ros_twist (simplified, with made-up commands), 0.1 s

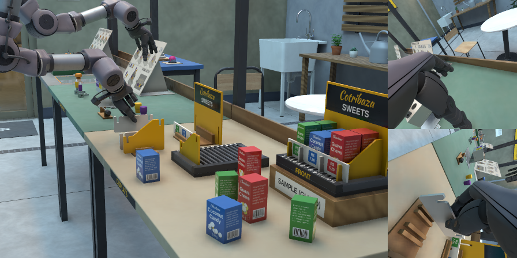R 362 -206 83, 52 -23 -82, 40 92 0, 0, tips 15 40 124, 21 55 125, 5 54 125, -11 40 60, -27 38 54. L 687 99 252, 23 -4 -97, -83 -54 -17, 96, tips 15 12 123, 26 -105 124, 5 -106 125, -16 -106 122, -40 -102 103. Base. Camera -611 -1488 460, 68 69 -25, 71 -70 1

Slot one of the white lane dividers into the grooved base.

right_twist: {linear: {x: 0.070, y: -0.127, z: 0.112}, angular: {x: 0.02, y: 0.01, z: -0.53}}
right_gripper: {position: 0.000}
right_thumb: {thumb_x: 0.000, thumb_y: 0.000, thumb_z: 0.000}
right_index: {index_x: 0.000, index_y: 0.000, index_z: 0.000}
right_middle: {middle_x: 0.000, middle_y: 0.000, middle_z: 0.000}
right_ring: {ring_x: 0.000, ring_y: 0.010, ring_z: -0.017}
right_little: {little_x: 0.000, little_y: 0.010, little_z: -0.011}
left_twist: {linear: {x: 0.000, y: 0.000, z: 0.000}, angular: {x: 0.00, y: 0.00, z: 0.00}}
left_gripper: {position: 0.096}
left_thumb: {thumb_x: 0.000, thumb_y: 0.000, thumb_z: 0.000}
left_index: {index_x: 0.000, index_y: 0.000, index_z: 0.000}
left_middle: {middle_x: 0.000, middle_y: 0.000, middle_z: 0.000}
left_ring: {ring_x: 0.000, ring_y: 0.000, ring_z: 0.000}
left_little: {little_x: 0.000, little_y: 0.000, little_z: 0.000}
cmd_vel: {linear: {x: 0.000, y: 0.000}, angular: {z: 0.00}}
